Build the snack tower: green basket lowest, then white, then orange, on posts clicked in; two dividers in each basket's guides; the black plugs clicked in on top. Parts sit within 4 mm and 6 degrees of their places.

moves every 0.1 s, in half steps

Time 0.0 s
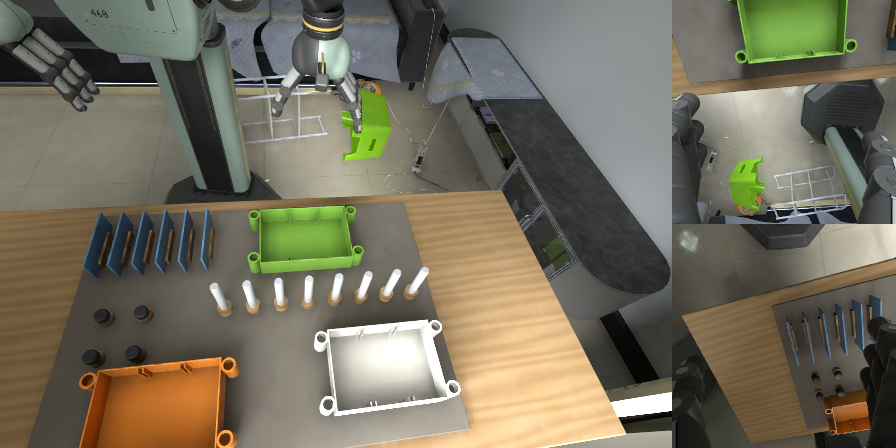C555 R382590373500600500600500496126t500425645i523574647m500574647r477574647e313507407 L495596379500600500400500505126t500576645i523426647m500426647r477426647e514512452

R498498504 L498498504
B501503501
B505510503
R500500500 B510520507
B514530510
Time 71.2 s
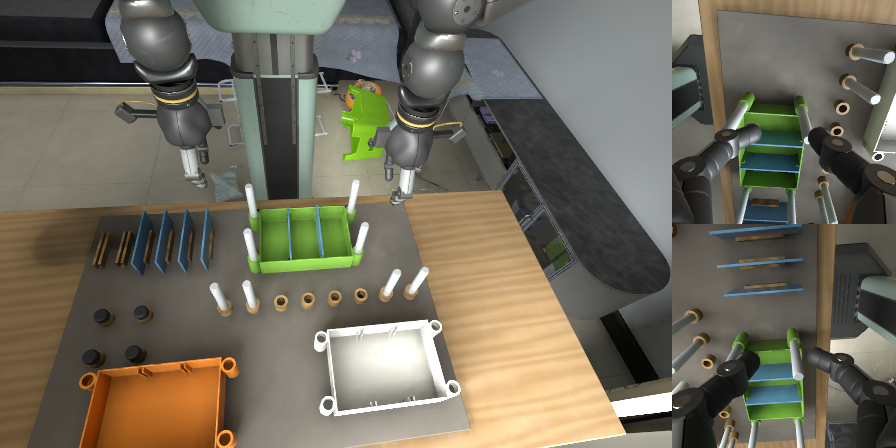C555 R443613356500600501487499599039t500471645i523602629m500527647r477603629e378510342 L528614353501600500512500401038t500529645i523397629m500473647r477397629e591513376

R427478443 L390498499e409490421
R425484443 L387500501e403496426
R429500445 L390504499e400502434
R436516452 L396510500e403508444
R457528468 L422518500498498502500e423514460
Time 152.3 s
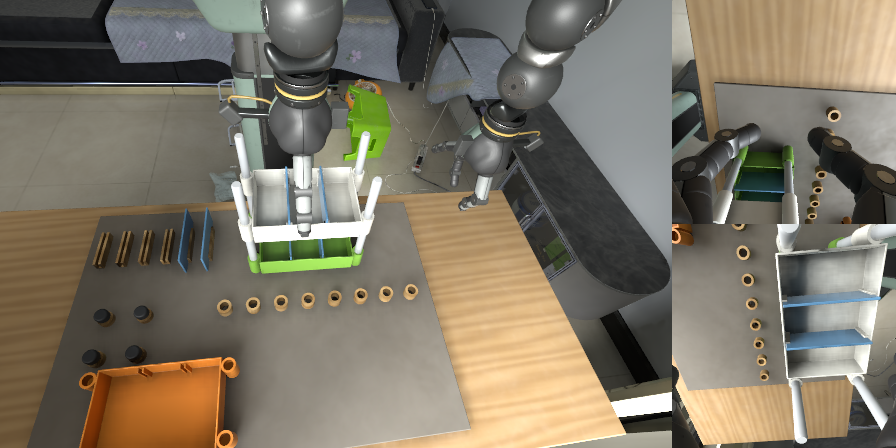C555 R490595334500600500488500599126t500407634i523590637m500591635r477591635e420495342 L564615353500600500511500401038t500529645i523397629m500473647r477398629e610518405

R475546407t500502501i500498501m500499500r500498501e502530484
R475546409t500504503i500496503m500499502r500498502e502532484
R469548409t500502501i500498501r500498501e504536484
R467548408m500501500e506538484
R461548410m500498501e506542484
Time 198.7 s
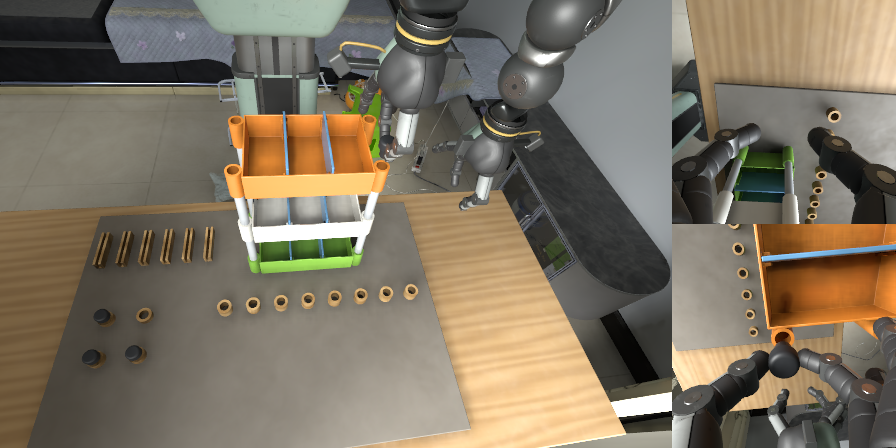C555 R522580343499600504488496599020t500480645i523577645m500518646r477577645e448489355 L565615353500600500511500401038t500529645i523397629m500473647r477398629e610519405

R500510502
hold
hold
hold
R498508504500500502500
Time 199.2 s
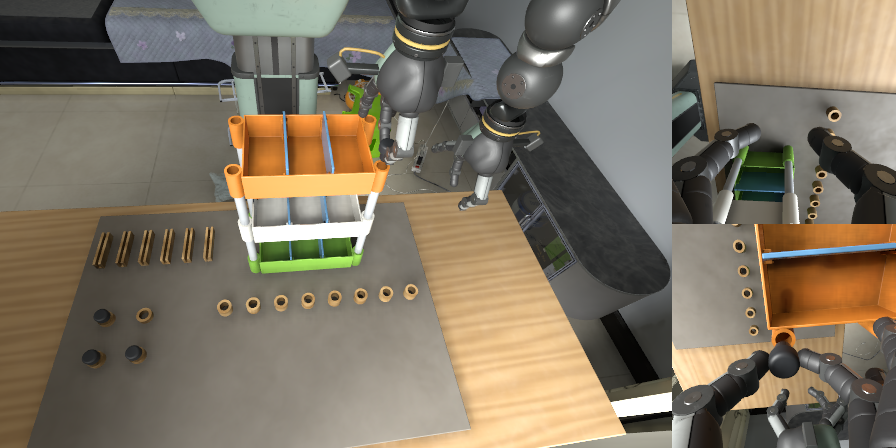C555 R522580343500600503487497599020t500480645i523577645m500518646r477577645e448490354 L565615353500600500511500401038t500529645i523397629m500473647r477398629e610519405

R498518504502500502500
R496520502502500502500
R496514502
R496510502
R496508504
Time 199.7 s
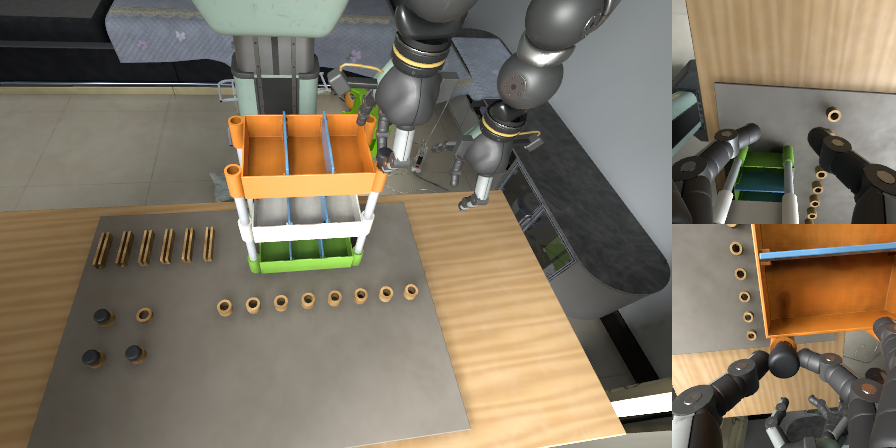C555 R521585343498600504487495599020t500480645i523577645m500518646r477577645e450492354 L565615353500600500511500401038t500529645i523397629m500473647r477398629e610519405

hold
R498500502
hold
hold
R498508502t500508497m500488496
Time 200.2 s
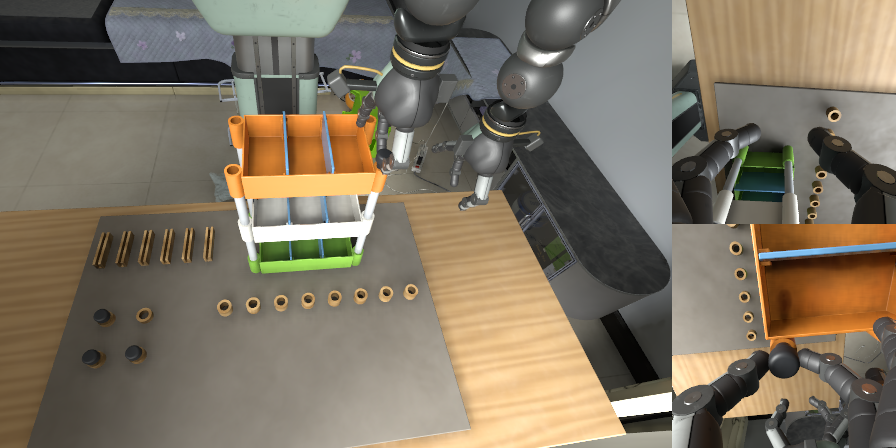C555 R521586343498600504487496599020t500480645i523577645m500518646r477577645e450493353 L565615353500600500511500401038t500529645i523397629m500473647r477398629e610519405

R498518502t500503499m500496499
R498514504t500499500m500501500
hold
Rt500499500
R496494502t500499500m500500499
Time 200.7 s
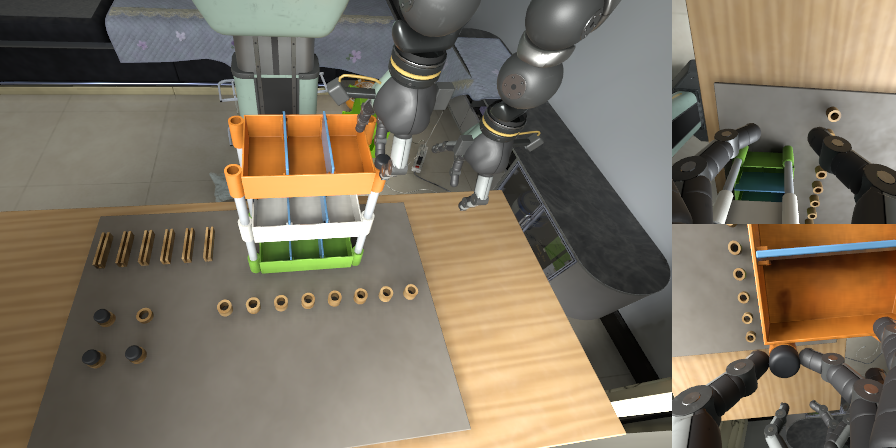C555 R521588343498600504487495599023t500479645i523577645m500520647r477577645e450494352 L565615353500600500511500401038t500529645i523397629m500473647r477398629e610519405

R496486502t500497500m500503500
R498478504t500492500i500508496m500507500r500508496
R497472510t500491500i500514492m500509500r500514492
R496468520t500493500i500514492m500506500r500514492
R493480533i500513491r500513492e497484510
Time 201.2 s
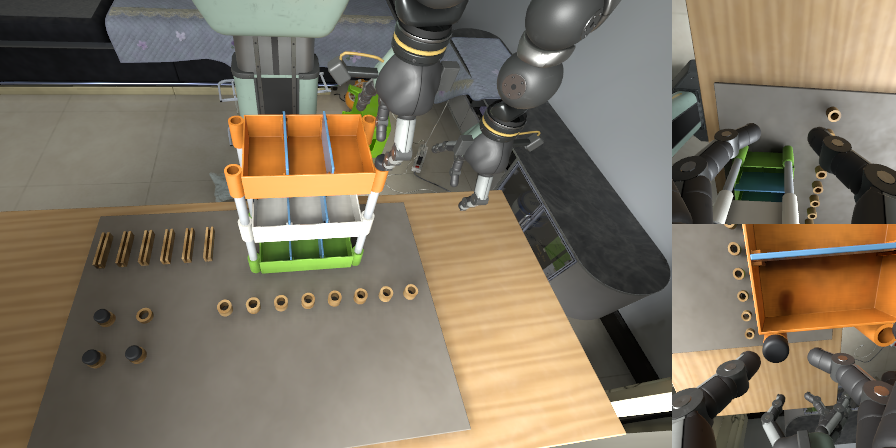C555 R521582346498600504487496599039t500471645i523590638m500528646r477590638e449491354 L565615353500600500511500401038t500529645i523397629m500473647r477398629e610519405

R492494543i500510493m500501500r500510493
R493508529i500508495r500508494
R497516512i500505497r500507495
R498520502i500505496r500505496
R496520502
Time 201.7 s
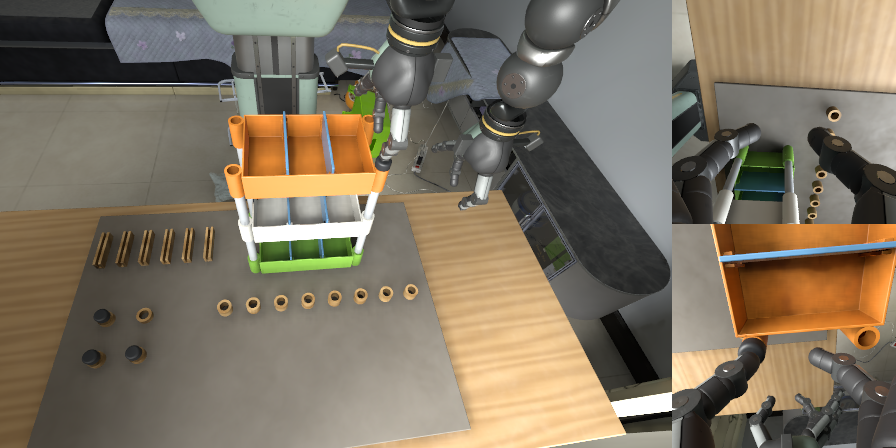C555 R521583351499600503487497599040t500471644i523600632m500528646r477602630e448491354 L564615353500600500511500401038t500529645i523397629m500473647r477398629e610519405

R496520502i500504497
hold
Rt500497502
Ri500501499r500503498
R496512504t500496503
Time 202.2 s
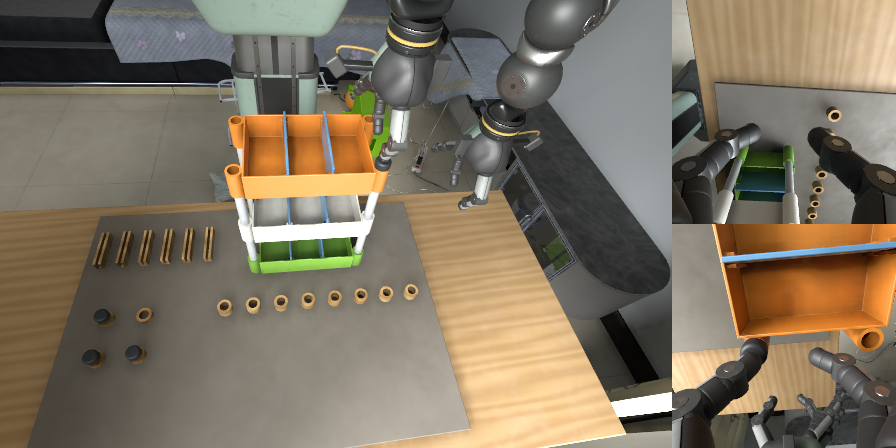C555 R521584350499600502487498599038t500472643i523603629m500528646r477600632e448491354 L564615353500600500511500401038t500529645i523397629m500473647r477398629e610519405

R492484503r500504496
R482456500t500495503
R455440488t500498501
R424444477t500501499r500501499
R402468470
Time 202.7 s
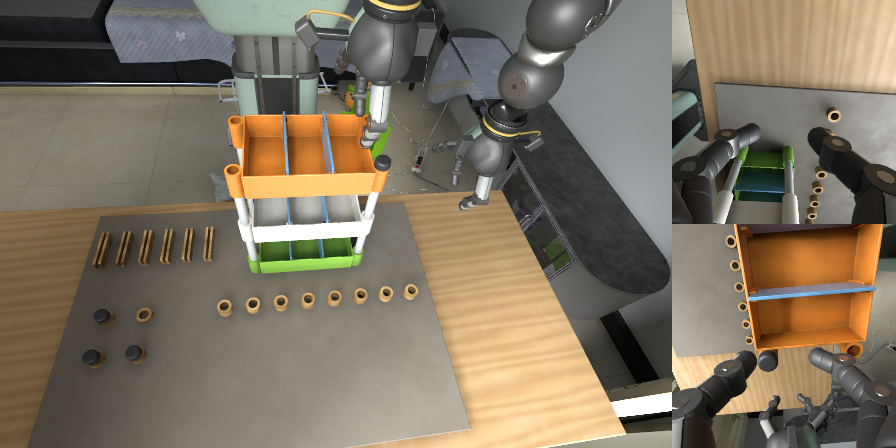C555 R509573346498600504487496599042t500469646i523603629m500528646r477603629e438485354 L565615353500600500511500401038t500529645i523397629m500473647r477398629e610519405

R395490466e411488483
R397506464e413496484
R399514464e415502484
R399520466e417508486
R397526466500502500500e415514490
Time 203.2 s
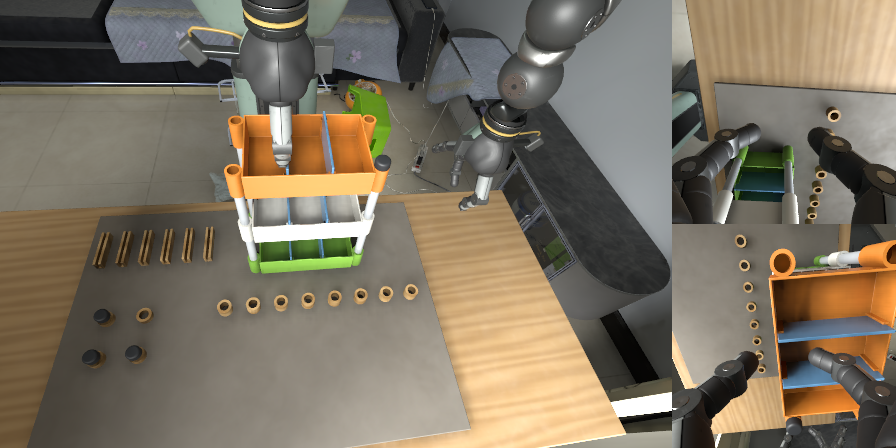C555 R484575337499600504487496599041t500470645i523603629m500528646r477603629e413484349 L565615353500600500511500401038t500529645i523397629m500473647r477398629e610519405

R397528466e420516494
R399528466e424516499
R399530464e426520501
R401534466502500500500e429522503
R401536466
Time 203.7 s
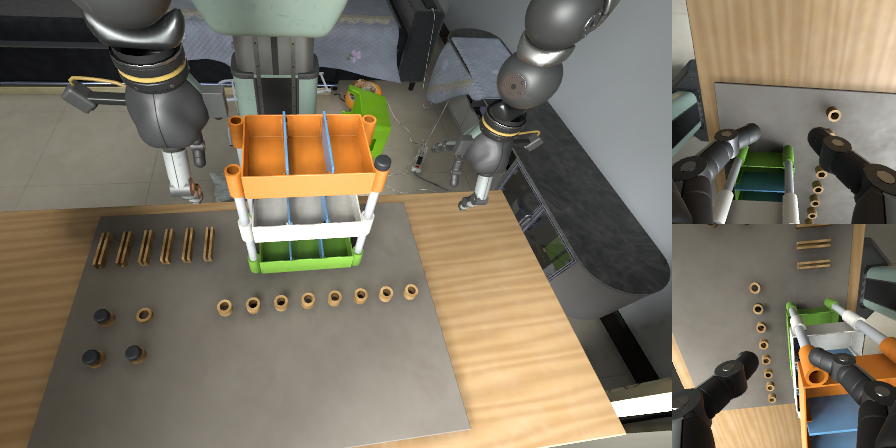C555 R454585326499600505488495599041t500470645i523603629m500528646r477603629e390489349 L564615353500600500511500401038t500529645i523397629m500473647r477398629e610519405

R403538466
R405544469
R407548469
R411552469e453530508
R413558469e457532506
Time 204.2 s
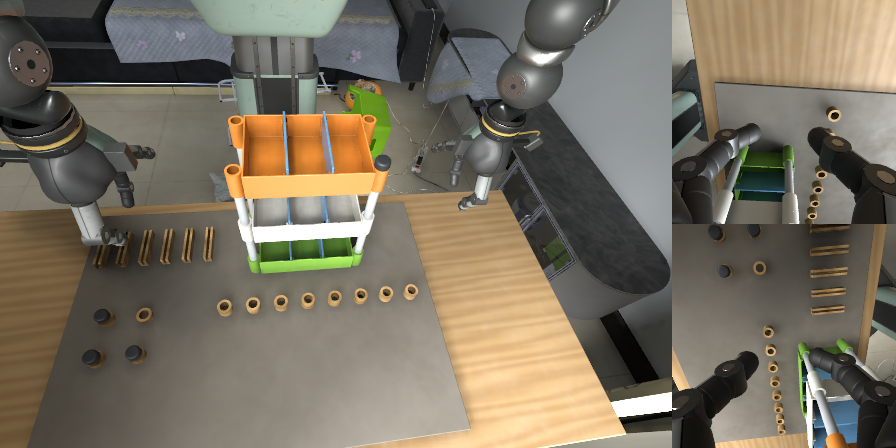C555 R431597317499600505488495599041t500470645i523603629m500528646r477603629e373497351 L564615353500600500511500401038t500529645i523397629m500473647r477398629e610519405

R418562472
R420568474e458558498
R424576475e460566496
R430582477e464572495
R440588480e471578493
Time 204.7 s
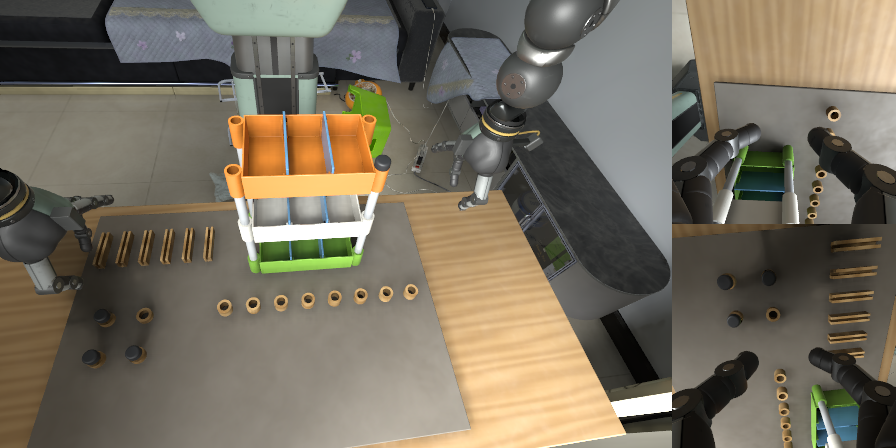C555 R409619308499600505488495599041t500470645i523603629m500528646r477603629e362513351 L564615353500600500511500401038t500529645i523397629m500473647r477398629e610519405

R447594485e481576492
R459598486e491568491
R467600489e495570491
R476602494
R484594496
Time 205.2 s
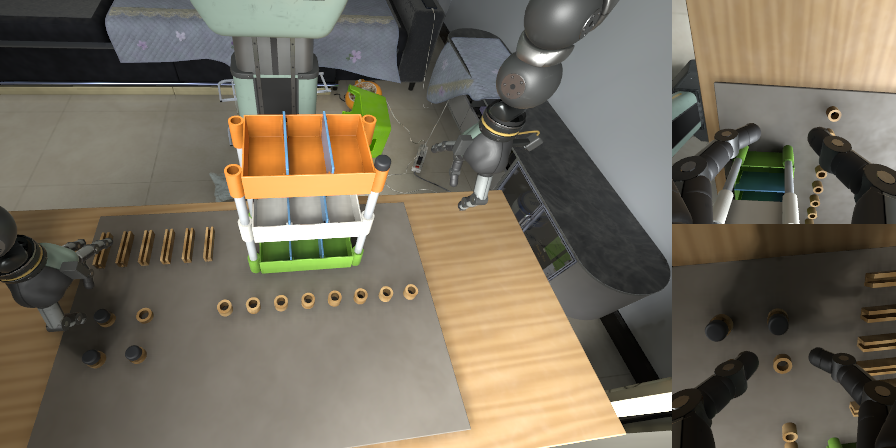C555 R400646305499600506488494599041t500470645i523603629m500528646r477603629e359532349 L564615353500600500511500401038t500529645i523397629m500473647r477398629e610519405

R492572499
R496546502
R500518502
R500504502
R500498502
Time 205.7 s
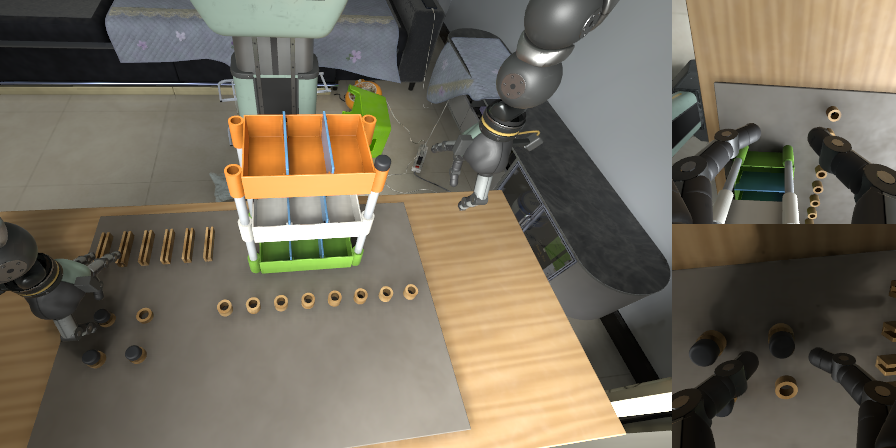C555 R399655305499600505488495599041t500470645i523603629m500528646r477603629e361538347 L564615353500600500511500401038t500529645i523397629m500473647r477398629e610519405

hold
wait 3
R502498502
hold
R500498502500500498500
R500498502
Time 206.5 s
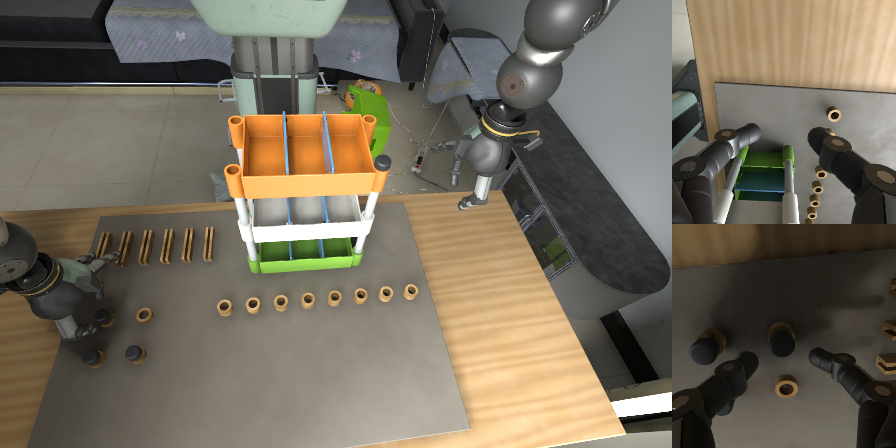C555 R399655305499600505488495599041t500470645i523603629m500528646r477603629e361538348 L564615353500600500511500401038t500529645i523397629m500473647r477398629e610519405

hold
R500508502t500503500m500497500
R498524500t500505500m500495500
R498530500
R500526500t500505500m500496500
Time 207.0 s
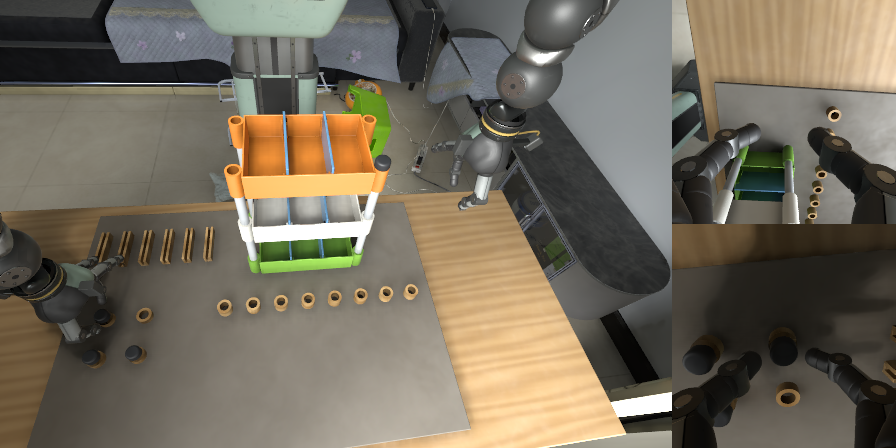C555 R399658304500600505488495599035t500472645i523603629m500525646r477603629e362541347 L564615353500600500511500401038t500529645i523397629m500473647r477398629e610519405

R500518502t500505500m500496500
R500510502t500505500m500496500
Rt500505500m500496500
Rt500505500m500496500
Rt500505500m500496500
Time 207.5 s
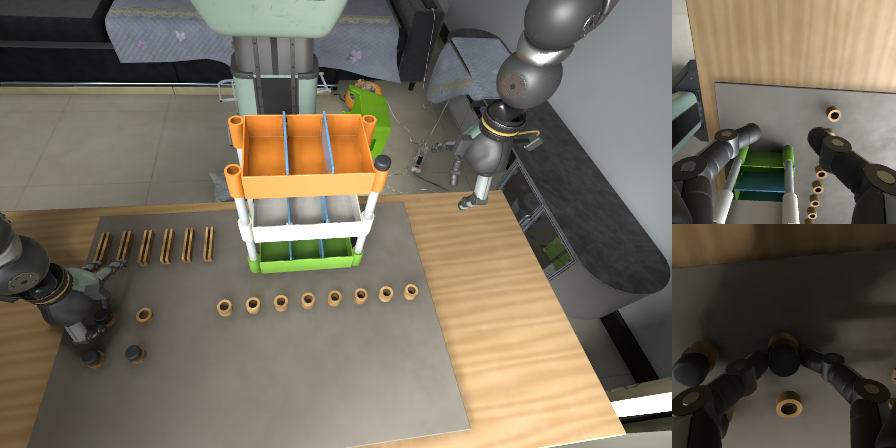C555 R399662304500600505488495599024t500479645i523603629m500520646r477603629e363543346 L564615353500600500511500401038t500529645i523397629m500473647r477398629e610519405

Rt500501500m500499500
R500494502t500504498i500498502m500493497r500498502
R498488502t500508497i500494505m500486495r500495504e498504500
R498482502t500510496m500484494r500494505e494506503
R500476502i500494505r500494505
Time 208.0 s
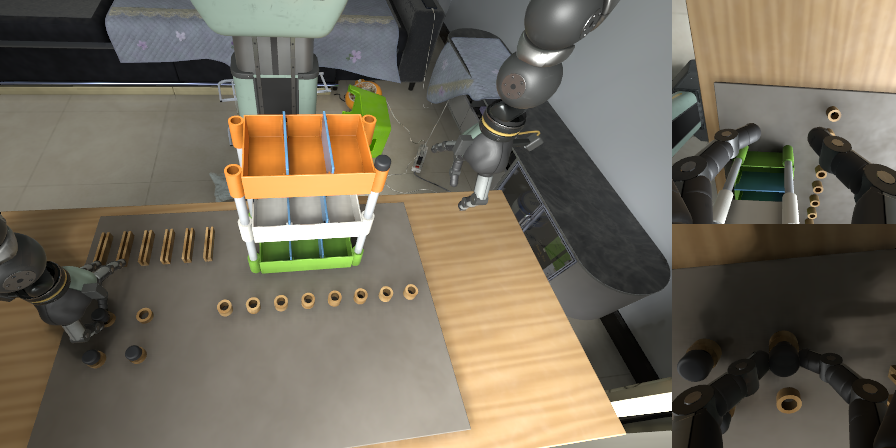C555 R399660304500600505488495599020t500480645i523598633m500518646r477599632e362543347 L564615353500600500511500401038t500529645i523397629m500473647r477398629e610519405

R508458505t500511496i500494505m500485494r500494505
R519430510i500494505r500494505
R534414519i500493505r500493505
R548408525r500493504
R555408529r500493504e511450495
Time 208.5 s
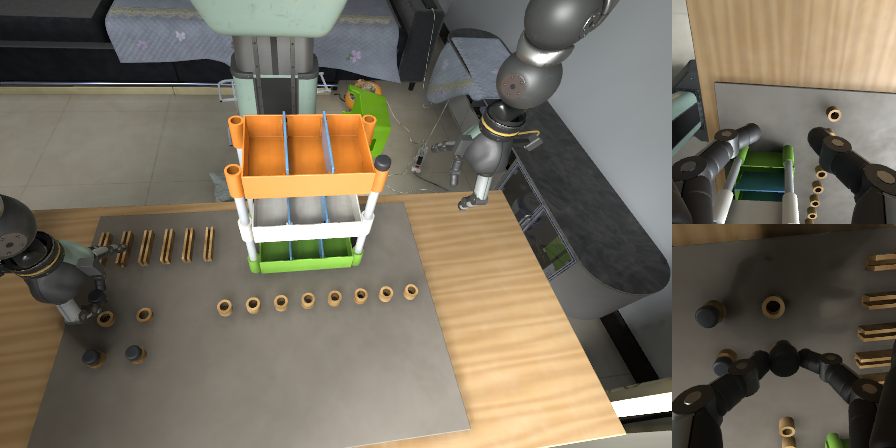C555 R406642308500600504488496599019t500481644i523590639m500518646r477590639e359535349 L564615353500600500511500401038t500529645i523397629m500473647r477398629e610519405

R561408530i500497502r500493504e521448490
R565412532i500497502r500493504e525454488
R565418532e527454489
R567416533500500500500e535436489
R567418535r500497501e543430490
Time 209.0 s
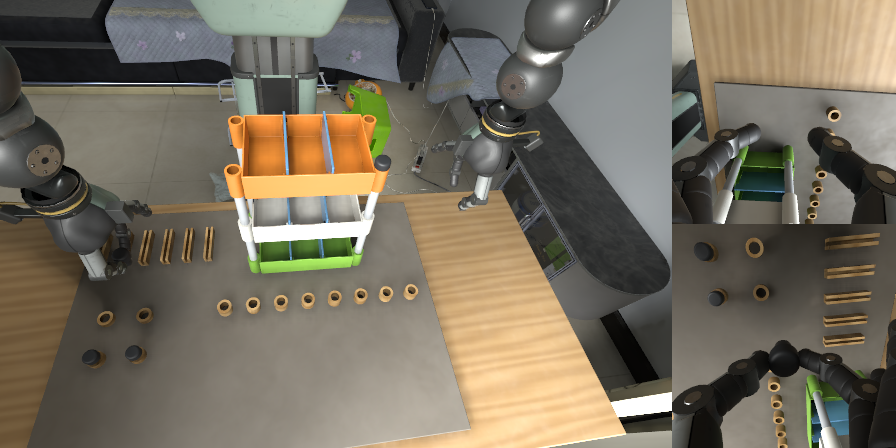C555 R424618316500600504488496599019t500481644i523586642m500518646r477581644e364519348 L564615353500600500511500401038t500529645i523397629m500473647r477398629e610519405

R569418533e547428492
R569416533500500500500e551428497
R569420535r500498501e550436499
R571422535e554432505
R571422535e556436507
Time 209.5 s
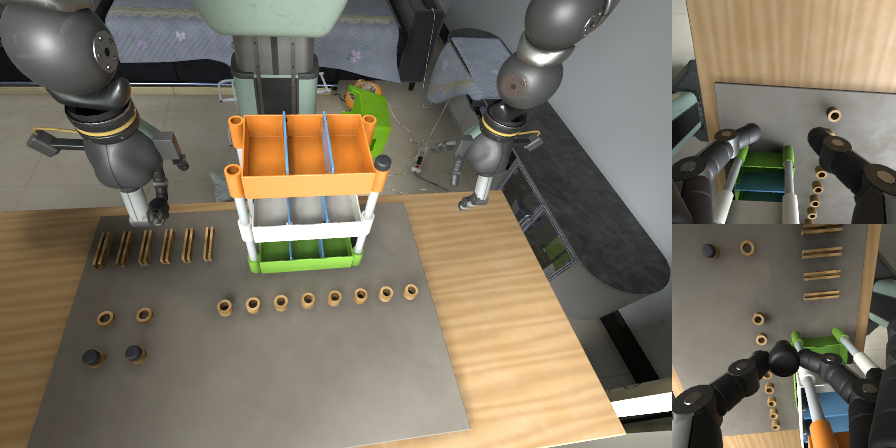C555 R443596325499600504488496599019t500481644i523586642m500518646r477578645e377500348 L564615353500600500511500401038t500529645i523397629m500473647r477398629e610519405

R571422537e554448507
R575428537e559446510
R579434540e567440517
R567458535
R546490525
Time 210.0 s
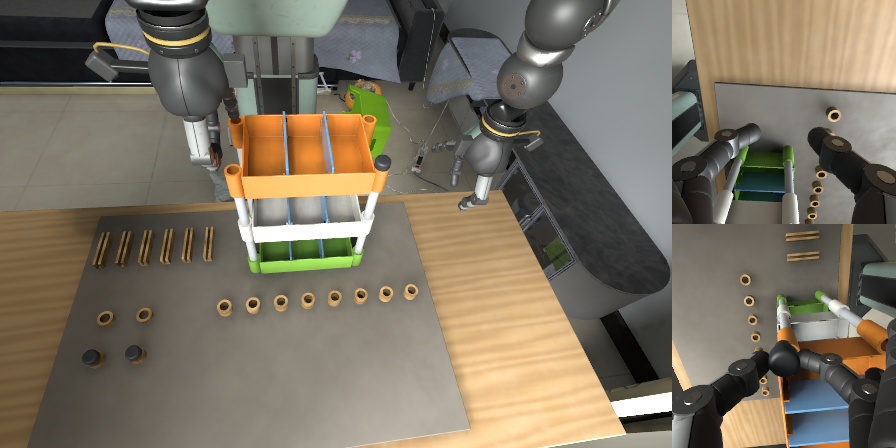C555 R462580334499600504488496599019t500481644i523586642m500518646r477577645e393485351 L564615353500600500511500401038t500529645i523397629m500473647r477398629e610519405

R521510512
hold
R498502502498498498500
hold
R498498504500500500500
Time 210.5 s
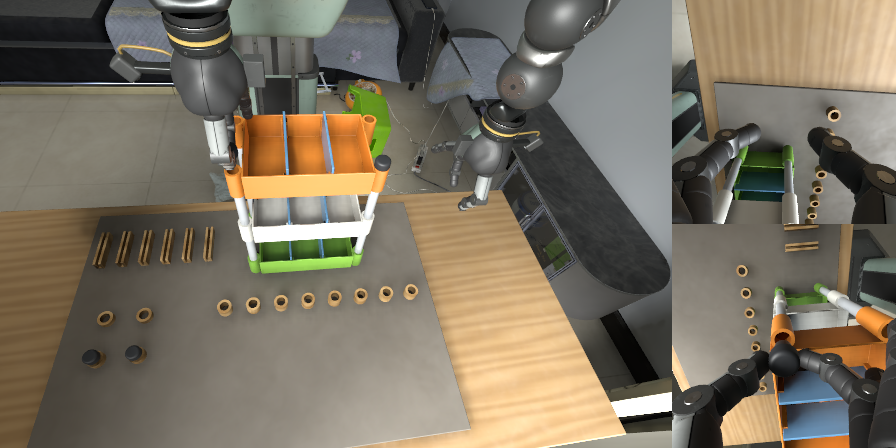C555 R466581336500600504487496599019t500481644i523586642m500518646r477577645e396486350 L564615353500600500511500401038t500529645i523397629m500473647r477398629e610519405

R498502502
R498514500502500500500
R498518500502500498500
R498514500
R496510502
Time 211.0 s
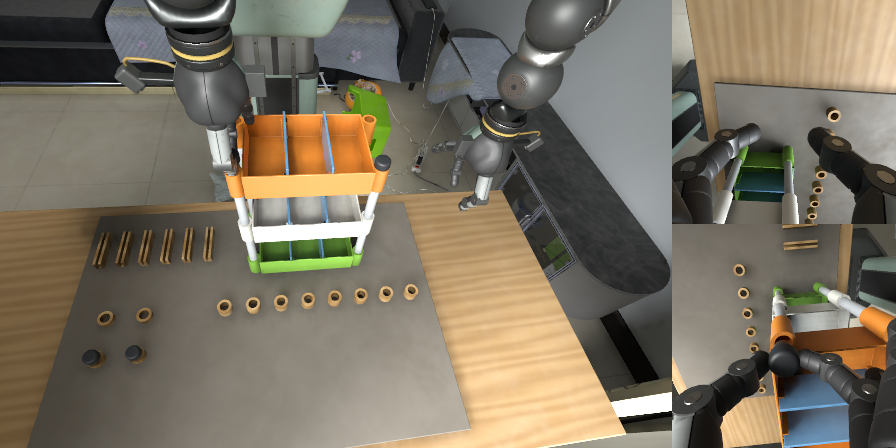C555 R467584336500600505487495599019t500481644i523586642m500518646r477577645e396488348 L565615353500600500511500401038t500529645i523397629m500473647r477398629e610519405

R498510504
R498508504
hold
hold
hold
hold
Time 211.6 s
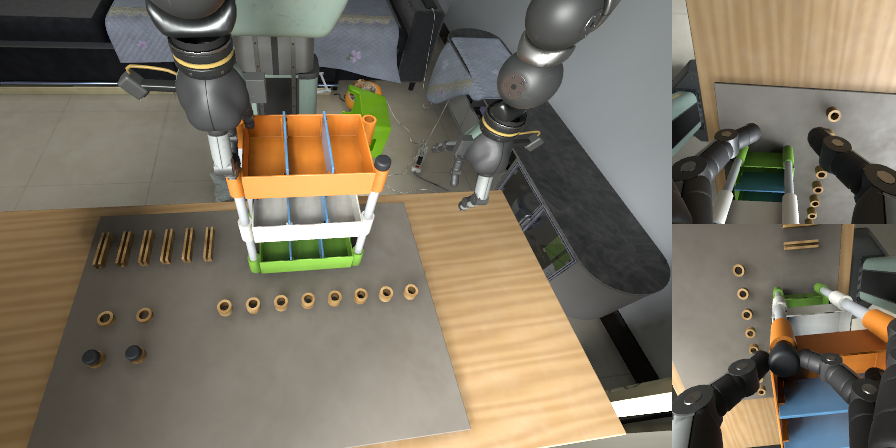C555 R466585336500600505487495599019t500481644i523586642m500518646r477577645e396489348 L564615353500600500511500401038t500529645i523397629m500473647r477398629e610519405

hold
R496498502
hold
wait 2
R498510502t500505499m500492498
R498518504t500501500m500499500
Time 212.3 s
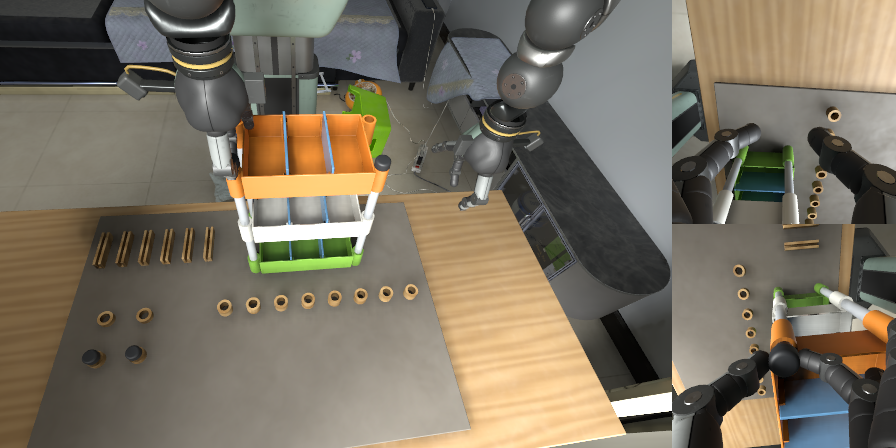C555 R466586336500600505487495599019t500481644i523586642m500518646r477577645e396489347 L564615353500600500511500401038t500529645i523397629m500473647r477398629e610519405

R498514504t500499500m500501500
hold
R496498502t500499499m500500499
R496496502t500499500m500501500
R498488502t500494500i500501499m500505500r500502499
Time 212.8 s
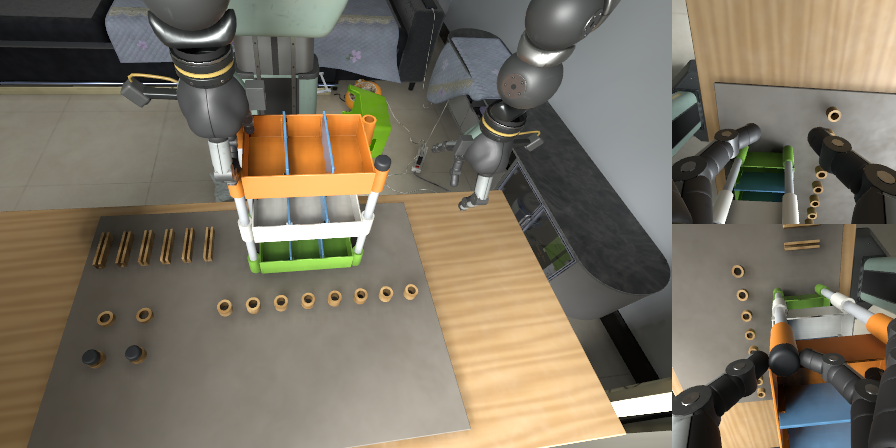C555 R466588336500600505487495599024t500479645i523586642m500520646r477577645e396490347 L565615353500600500511500401038t500529645i523397629m500473647r477398629e610519405

R498480504t500490500i500508494m500509500r500513493
R497472510t500492500i500512491r500516491
R496468520i500511492m500505500r500516490e496480516
R493478533i500510493r500513491
R492494543i500506495r500510492
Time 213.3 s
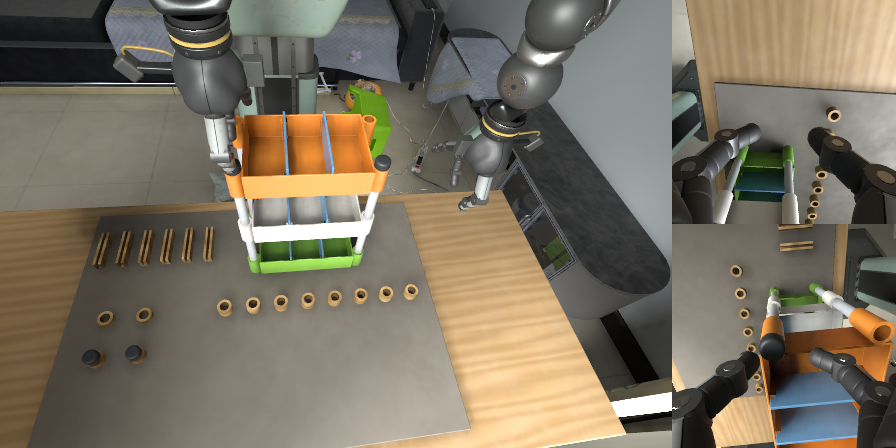C555 R466582340500600505487495599040t500471645i523598633m500528646r477595635e394487350 L565615353500600500511500401038t500529645i523397629m500473647r477398629e610519405

R493508531i500504497r500507494
R497516512i500502498
R498520500i500503497
R498522500r500502499
Rt500497501i500501499
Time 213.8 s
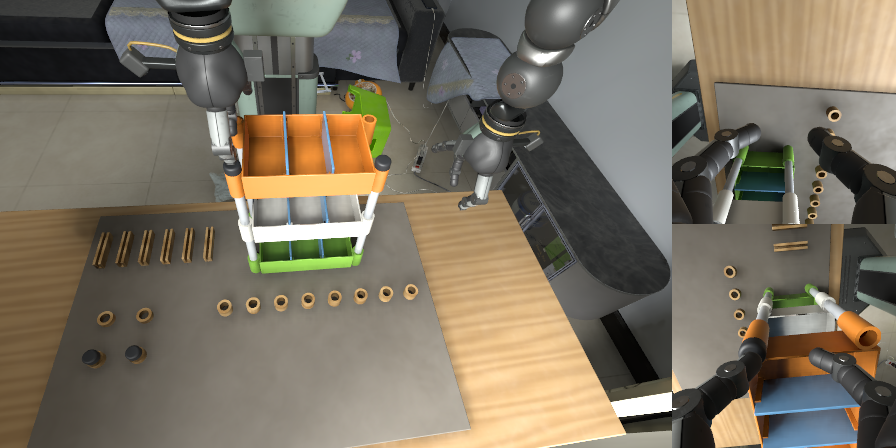C555 R465584343501600503488497599038t500473643i523602629m500528646r477602629e393487349 L564615353500600500511500401038t500529645i523397629m500473647r477398629e610519405

R498518504t500496502
Rt500495503
Rt500494503
R496512504t500494504
R494488499t500493504
R487468491t500493504
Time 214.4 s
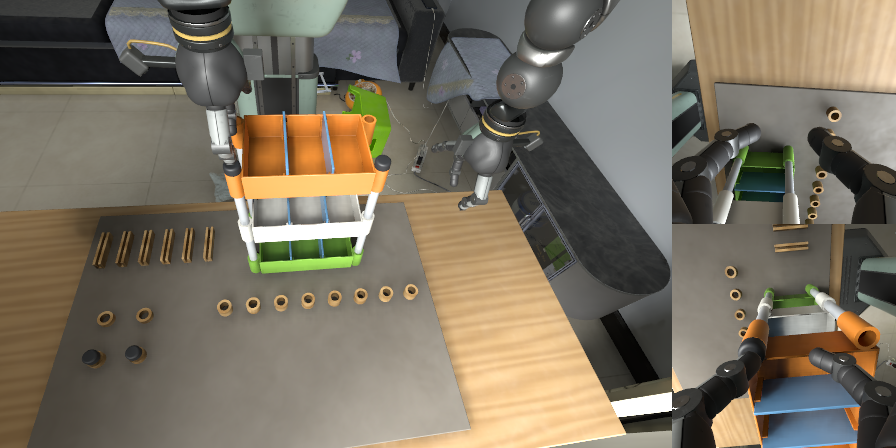C555 R465583343500600503488497599039t500472644i523603629m500528646r477603629e393487350 L564615353500600500511500401038t500529645i523397629m500473647r477398629e610519405

R467482467t500497501
R447514447t500502499e472510501
R442544438
R444562440
R449572445
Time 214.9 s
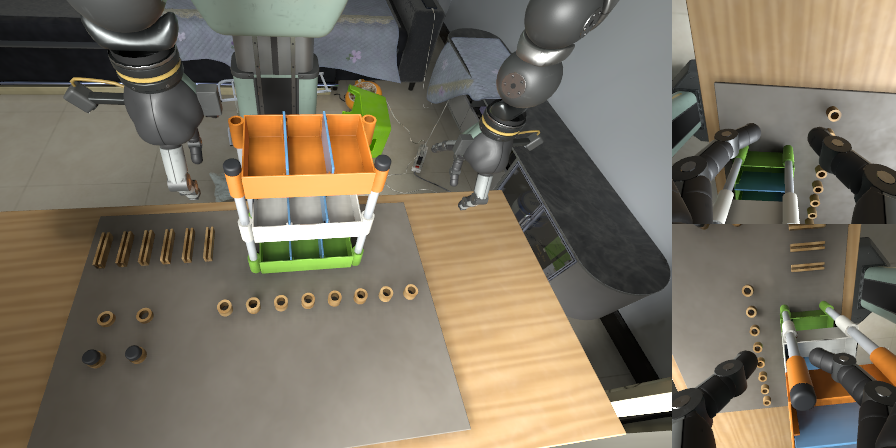C555 R453589329500600505487495599042t500469646i523603629m500528646r477603629e385492349 L564615353500600500511500401038t500529645i523397629m500473647r477398629e610519405

R451572445t500501499
R451574447
R453574449e496540482
R453576449e494552477
R453576449e488564477
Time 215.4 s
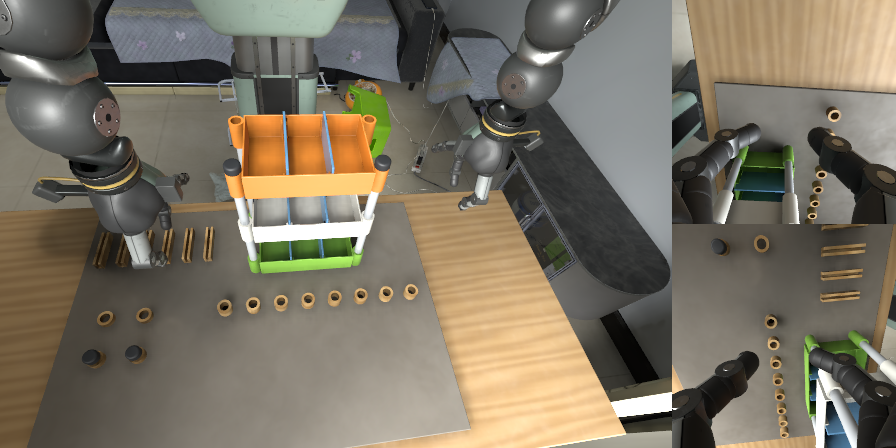C555 R441609314500600505487495599041t500470645i523603629m500528646r477603629e382504344 L564615353500600500511500401038t500529645i523397629m500473647r477398629e610519405

R452578451e490566479
R452578451e494574479
R456576452e498570482
R454580451500502502500e498576484
R456580452
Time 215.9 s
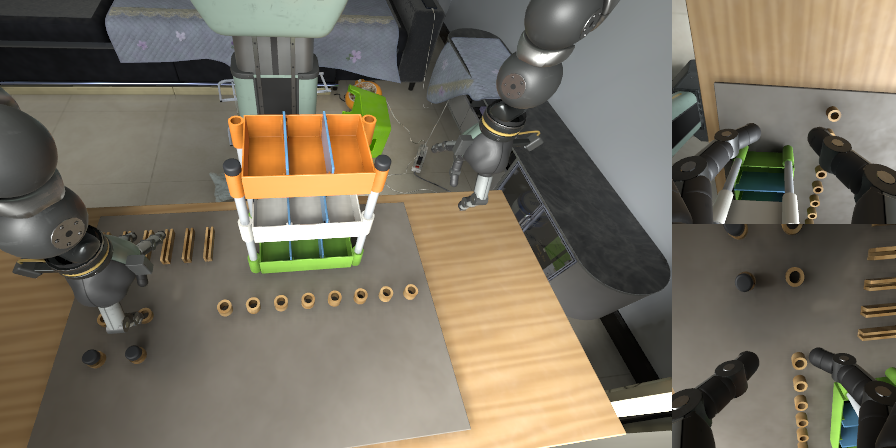C555 R430629301500600506487494599041t500470645i523603629m500528646r477603629e379523339 L564615353500600500511500401038t500529645i523397629m500473647r477398629e610519405

R458580454
R462580456e515562487
R465578462e517568490
R476562476
R487542487
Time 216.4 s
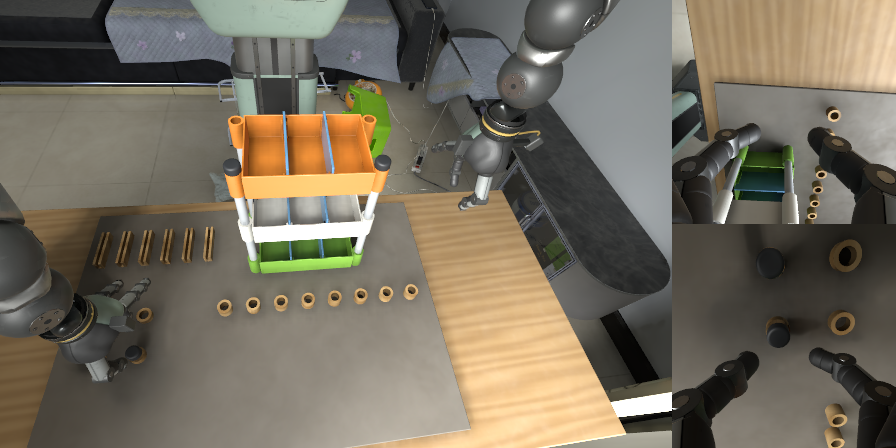C555 R419652289499600506488494599041t500470645i523603629m500528646r477603629e383539336 L564615353500600500511500401038t500529645i523397629m500473647r477398629e610519405

R494520497
hold
hold
hold
hold
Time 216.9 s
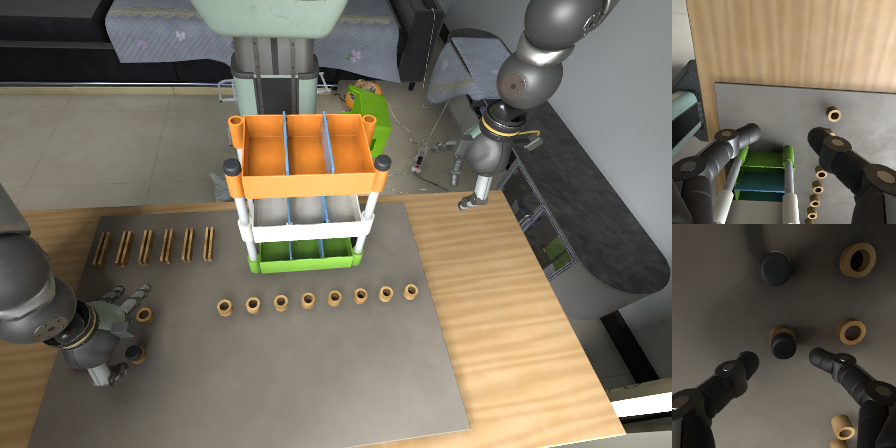C555 R418655288499600506488494599041t500470645i523603629m500528646r477603629e384541336 L564615353500600500511500401038t500529645i523397629m500473647r477398629e610520405

R502498500
hold
hold
hold
R500516504t500503500m500497500
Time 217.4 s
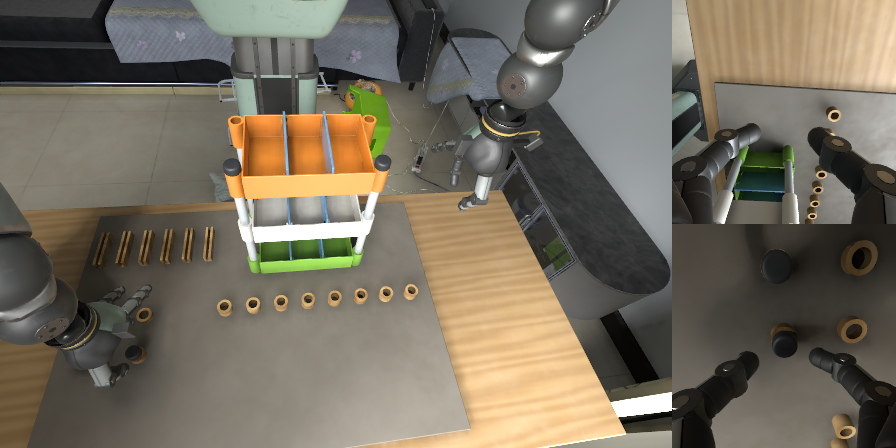C555 R419655288499600506488494599041t500470645i523603629m500528646r477603629e384541336 L564615353500600500511500401038t500529645i523397629m500473647r477398629e610520405

R501530506t500505500m500496500
R500534504
R498526502t500505500m500496500
R500514502t500505500m500496500
R500506502m500496500
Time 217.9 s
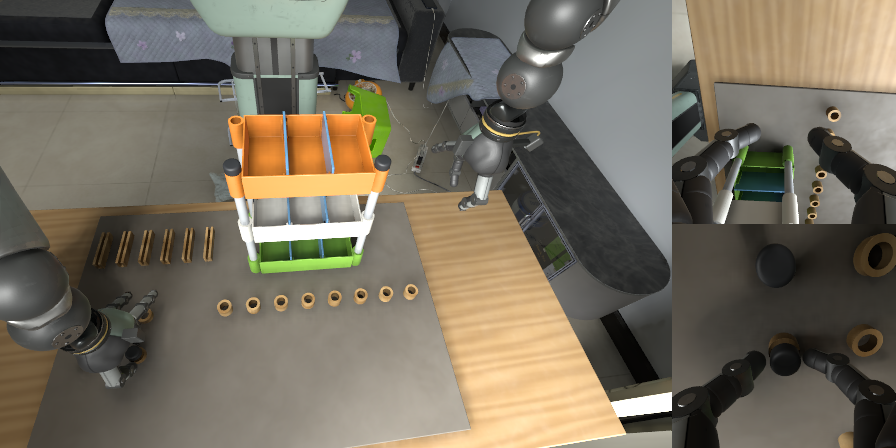C555 R419662288499600506488494599030t500476645i523603629m500523646r477603629e386546335 L564615353500600500511500401038t500529645i523397629m500473647r477398629e610520405

Rt500504500m500496500
Rt500504500m500496500
Rt500504500m500496500
R498496502t500504500m500496500
R498492502t500502499i500499501m500496499r500499501
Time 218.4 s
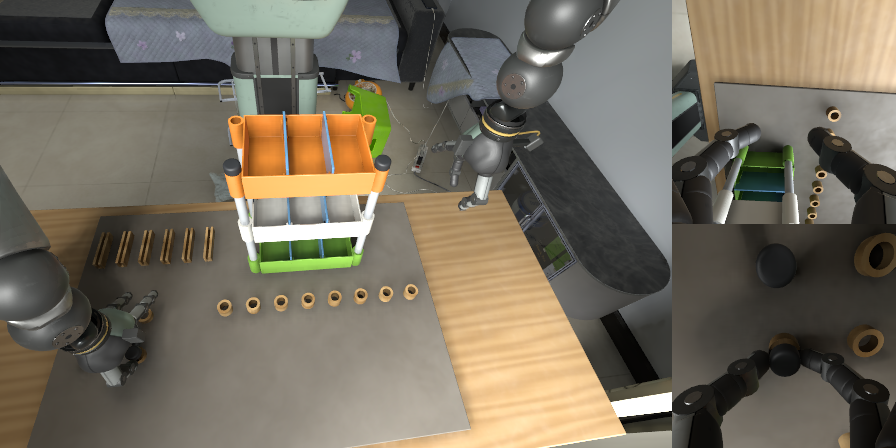C555 R419662288499600506488494599022t500480645i523603629m500520647r477603629e386546335 L564615353500600500511500401038t500529645i523397629m500473647r477398629e610520405

R500484504t500506498i500495504m500490497r500497503
R500474504t500509496i500494505m500484494r500493506
R500464502i500494505r500492506
R500436502t500511496i500494505m500484494r500493506
R502410504i500494505r500494505
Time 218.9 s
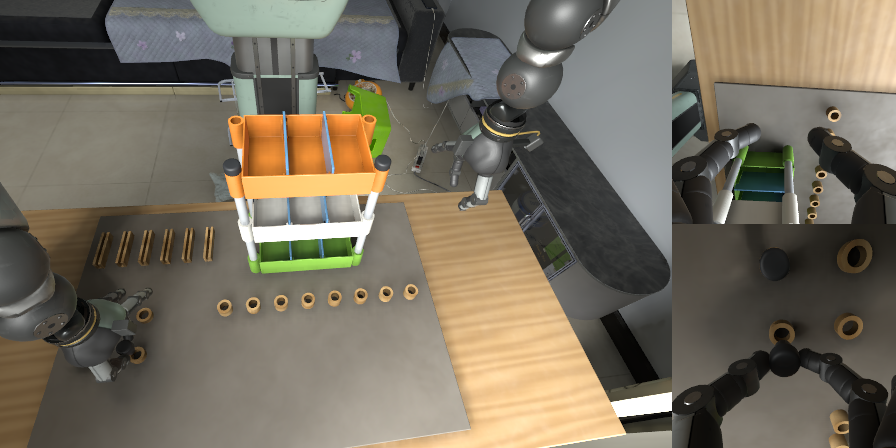C555 R419650288499600505488495599019t500481644i523595635m500518646r477595636e383540336 L564615353500600500511500401038t500529645i523397629m500473647r477398629e610520405

R505394509i500493505r500493504
R509394513500500500500t500510497i500493504
R515390515i500494504r500497502e489436511
R520394518i500493504e497438510
R526396523i500493504
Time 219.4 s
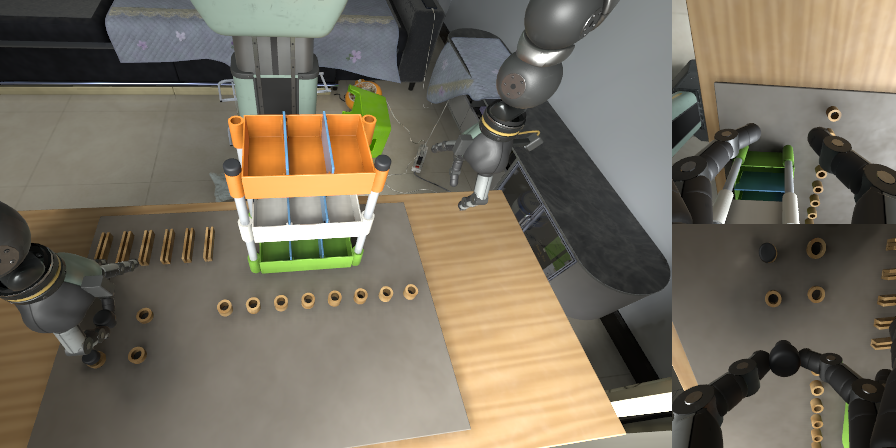C555 R423624291499600504488496599019t500481645i523587641m500518646r477585642e378523340 L564615353500600500511500401038t500529645i523397629m500473647r477398629e610519405

R530400527i500496502e505440513
R537402534i500497502e513432513
R544404538i500497501e519426516
R550414545e525432516
R555420550500498500500e528434519
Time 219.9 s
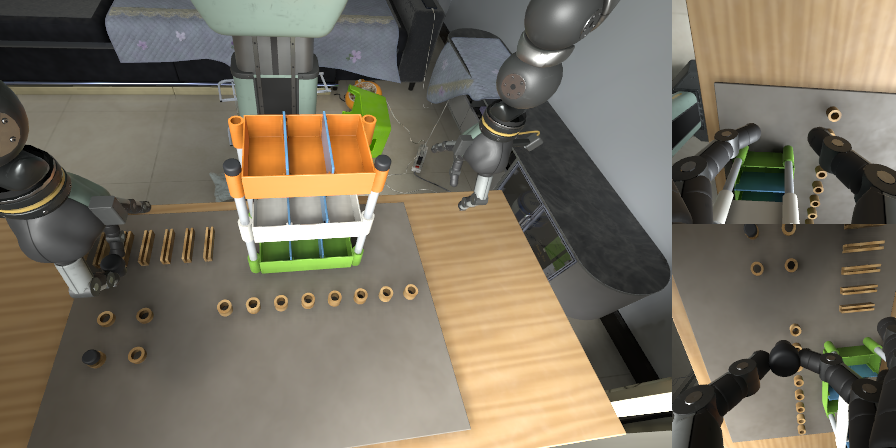C555 R434598300499600504488496599019t500481645i523580644m500518646r477586642e380505344 L564615353500600500511500401038t500529645i523397629m500473647r477398629e610519405

R563428552i500498501e532440517
R567436557e535448513
R570446561e541448516
R574454563e545454514
R576462566
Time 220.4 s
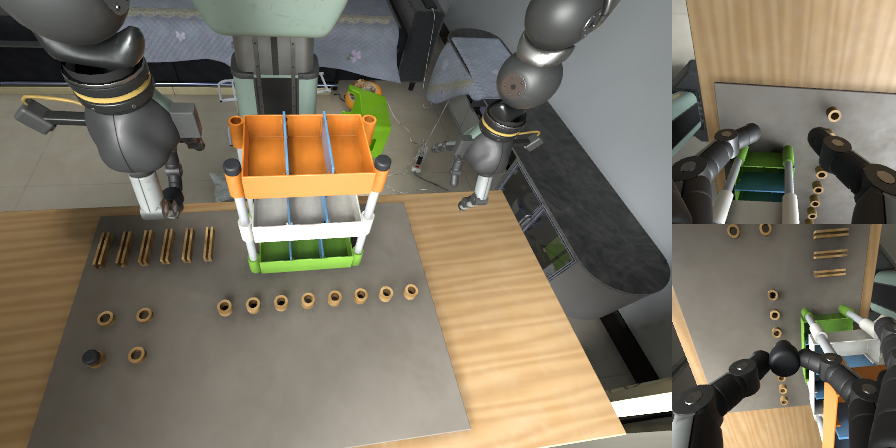C555 R455581318499600504487496599019t500481645i523578645m500518646r477587642e390489349 L564615353500600500511500401038t500529645i523397629m500473647r477398629e610519405

R578470568
R578476568
R578482568
R582484570
R581486572e566488502
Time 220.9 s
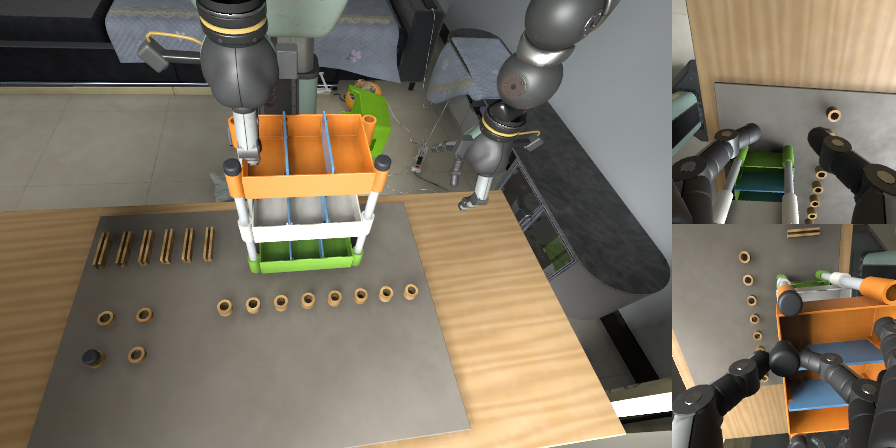C555 R475576334499600504487496599019t500481645i523578645m500518646r477587642e404486349 L564615353500600500511500401038t500529645i523397629m500473647r477398629e610519405

R580488570
R582490570
R582492570498500498500
R582494570
R582498570
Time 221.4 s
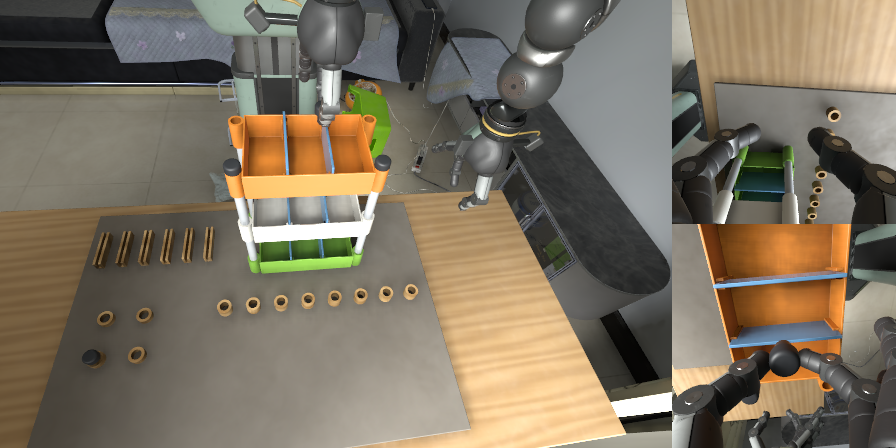C555 R500574355499600503487497599019t500481645i523578645m500518646r477587642e424484351 L565615353500600500511500401038t500529645i523397629m500473647r477398629e610519405

R581502572e586500522
R578512568
R568520561
R544526542
R520524520
